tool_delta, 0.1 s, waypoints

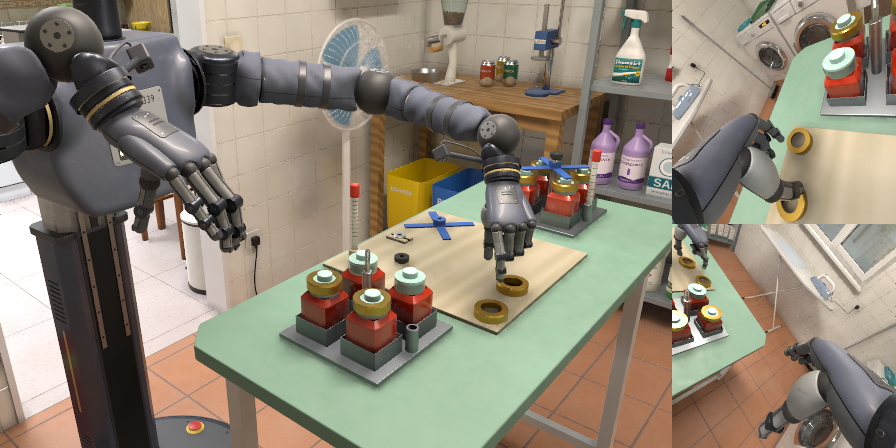R -166 269 625, 0 100 0, 96 -1 -28, 96, tips 15 -12 123, 21 106 124, 4 106 125, -13 107 122, -28 104 102. L 264 476 942, -1 100 0, -1 0 100, 43, tips 15 -7 125, 15 -87 125, 6 -44 74, -10 -40 66, -21 -39 60. Base. Camera 557, 0 39 92, 100 1 0

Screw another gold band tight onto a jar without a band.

R500499501 L451536532500500463500t499500500i500500500m500500500r500500500l500500500 B500500500
